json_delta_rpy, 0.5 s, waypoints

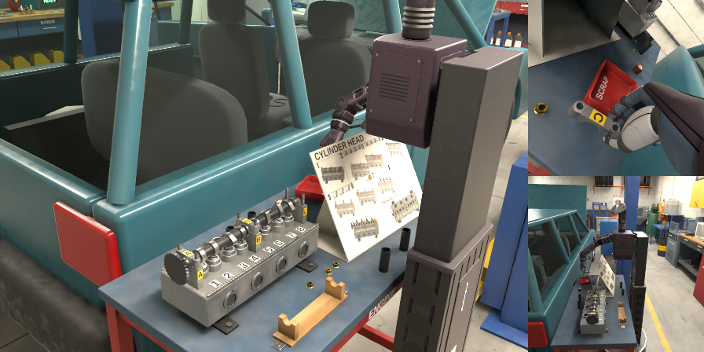R 426 -314 865, 0 -1 -100, -8 100 -1, 10, tips 12 28 104, 20 51 105, 5 50 105, -8 33 51, -18 33 46. Base. Camera -438 1101 1559, 58 -70 -41, -77 -64 2

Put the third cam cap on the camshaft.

{"arm": {"position": {"x": 11.5, "y": 15.4, "z": 129.0}, "rotation": {"roll": 0.1, "pitch": 0.2, "yaw": 0.0}, "grip": 0.00, "thumb": {"thumb_x": 1.5, "thumb_y": 13.0, "thumb_z": -4.0}, "index": {"index_x": -1.1, "index_y": -6.4, "index_z": -1.8}, "middle": {"middle_x": 0.0, "middle_y": -5.5, "middle_z": -2.0}, "ring": {"ring_x": 0.0, "ring_y": 0.5, "ring_z": -2.9}, "little": {"little_x": 0.0, "little_y": 0.5, "little_z": -2.2}}, "base": {"forward": -0.1, "left": -0.1, "turn_left": 0.0}}
